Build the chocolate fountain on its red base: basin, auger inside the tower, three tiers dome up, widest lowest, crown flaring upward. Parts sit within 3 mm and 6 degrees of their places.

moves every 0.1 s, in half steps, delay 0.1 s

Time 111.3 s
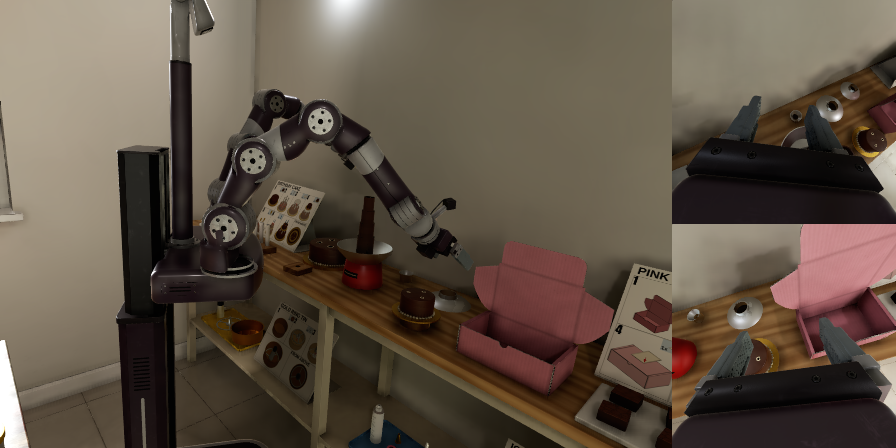C513 R586580494566560545556500417094e498499464 L546544628579560509511500401062e452486578

B530435494
B529438494
B528440494
B526444494
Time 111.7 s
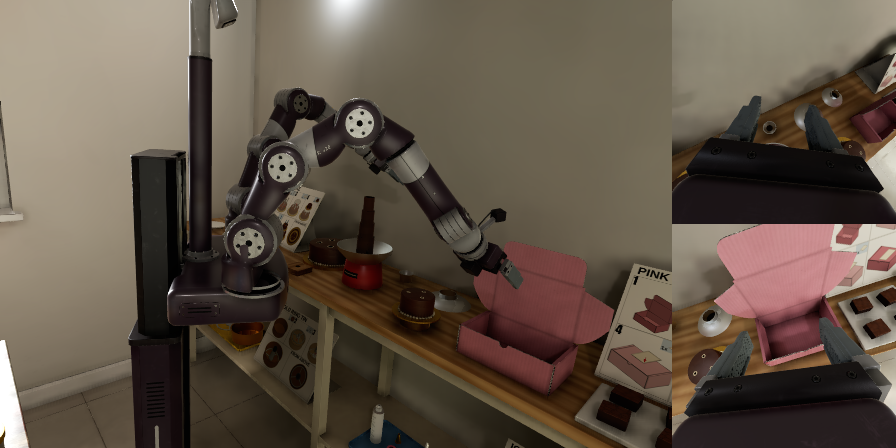C513 R605580467567560544555500416094e516499440 L567544602579560507509500400062e472486555

B524448495
B522452495
B520457496
B518462496
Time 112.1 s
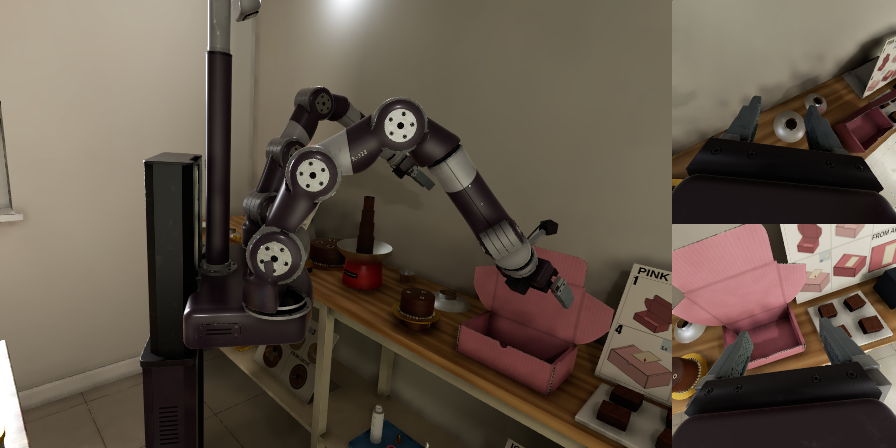C513 R619580446567560543553500415094e529499421 L584544582580560506507500400062e487486536

B515469497
B512475497
B509481498
R494496504 B506486499
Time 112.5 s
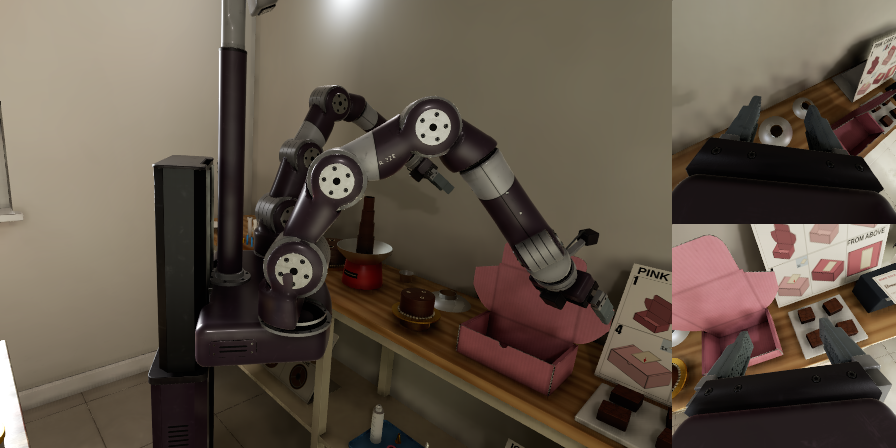C513 R627581435568560542553501415094e535499413 L593544570580560506507501400062e494486528

B503493499
hold
hold
hold
